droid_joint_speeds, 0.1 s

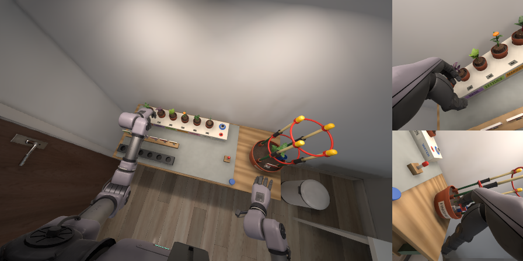R joints -43 22 133 150 47 -160, 281 -313 171, 24 -51 -83, 97 11 21, 96, tips 15 -12 123, 26 105 124, 5 106 125, -16 106 122, -40 102 103. L joints 7 17 97 14 -66 5, 527 374 186, 2 0 -100, -100 -4 -2, 44, tips 15 -17 125, 23 -76 126, 5 -76 125, -11 -40 66, -27 -38 60. Torso joints 674. Base. Camera 217 14 923, 39 9 -92, 23 -97 0

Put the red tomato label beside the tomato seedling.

[0.00, -0.02, 0.00, 0.00, -0.01, -0.01, 0.00, 0.000, 0.000, 0.000, 0.000, 0.000, 0.000, 0.000, 0.000, 0.000, 0.000, 0.000, 0.000, 0.000, 0.000, 0.000, -0.50, -0.21, 0.22, 0.02, 0.34, -0.32, 0.73, 0.001, -0.042, 0.000, -0.003, 0.033, 0.000, 0.000, 0.035, 0.000, 0.000, 0.000, 0.000, 0.000, 0.000, 0.000, 0.000, 0.000, 0.000, 0.00]
